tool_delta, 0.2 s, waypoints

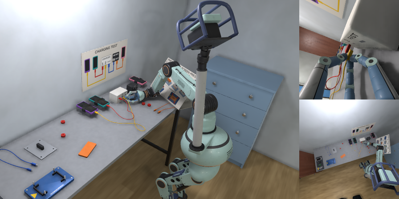R -65 1031 1695, -87 7 -48, 11 99 -5, 3, tips 0 -12 147, 7 6 144, -5 6 145. Base. Camera 1072, 6 51 86, 99 -11 0

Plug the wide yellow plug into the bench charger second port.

R500500500500500500503t500518490i483488487m518487486
